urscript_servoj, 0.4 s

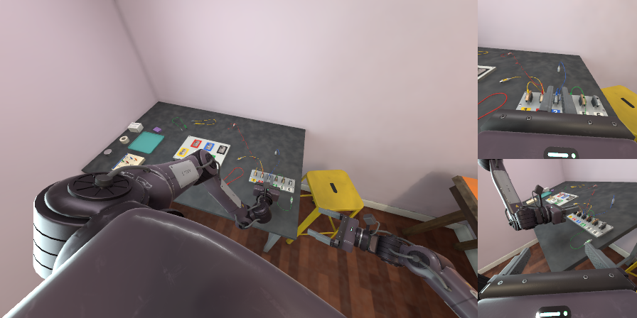R joints 37 55 -69 88 -36 36 -141, 440 -101 917, 3 92 -39, 97 -13 -22, 110. L joints 50 18 -130 72 79 -72 -115, 548 145 868, 93 27 -26, 27 -96 -1, 16. Torso joints 833. Base. Camera 119 40 1537, 52 34 -78, 55 -84 0
servoj([0.6414, 0.9595, -1.2026, 1.5410, -0.6340, 0.6197, -2.4558]) # right
rq_move(0) # right
servoj([0.8791, 0.3105, -2.2752, 1.2481, 1.3842, -1.2487, -2.0083]) # left
rq_move(219) # left
set_torso([0.833])
set_base([0.000, 0.000, 0.0000])

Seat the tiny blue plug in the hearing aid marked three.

servoj([0.6411, 0.9603, -1.2023, 1.5423, -0.6338, 0.6189, -2.4555]) # right
servoj([0.9927, 0.5848, -2.0332, 1.7852, 1.1400, -1.3716, -2.1137]) # left
rq_move(115) # left
set_base([0.000, 0.000, -0.0003])
